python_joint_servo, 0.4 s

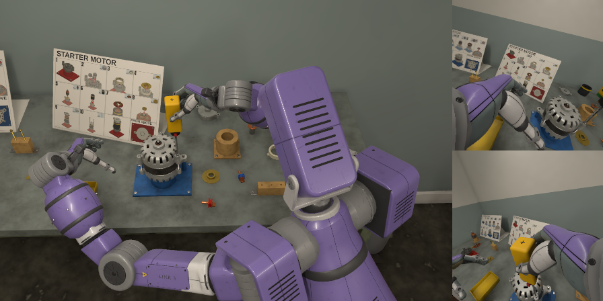R joints 107 13 -47 107 36 -96 98, 575 70 342, 30 64 -71, 94 -34 8, 35, tips 23 27 127, 21 78 127, 3 75 128, -13 72 123. L joints 92 41 -16 64 84 -86 13, 637 274 239, -10 -70 -71, -99 14 0, 96, tips 15 12 123, 21 -106 124, 4 -106 125, -13 -107 122. Torso joints 379. Base. Camera -216 510 1151, 53 -42 -73, -60 -80 2
right.servo_j([1.872, 0.230, -0.818, 1.865, 0.622, -1.671, 1.718])
right.gripper.move(0.035)
right.move_thumb(0.023, 0.027, 0.127)
right.move_index(0.021, 0.078, 0.127)
right.move_middle(0.003, 0.075, 0.128)
right.move_ring(-0.013, 0.072, 0.123)
left.servo_j([1.609, 0.708, -0.284, 1.121, 1.464, -1.500, 0.234])
left.gripper.move(0.096)
left.move_thumb(0.015, 0.012, 0.123)
left.move_index(0.021, -0.106, 0.124)
left.move_middle(0.004, -0.106, 0.125)
left.move_ring(-0.013, -0.107, 0.122)
torso.move(0.379)
base.move(0.000, 0.000, 0.000)

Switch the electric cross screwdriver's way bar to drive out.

right.servo_j([1.885, 0.223, -0.809, 1.853, 0.635, -1.679, 1.715])
right.gripper.move(0.020)
right.move_thumb(0.019, 0.067, 0.111)
right.move_index(0.021, 0.062, 0.124)
right.move_middle(0.004, 0.062, 0.124)
right.move_ring(-0.012, 0.061, 0.121)
left.servo_j([1.608, 0.708, -0.283, 1.121, 1.464, -1.499, 0.233])
left.move_thumb(0.015, 0.011, 0.124)
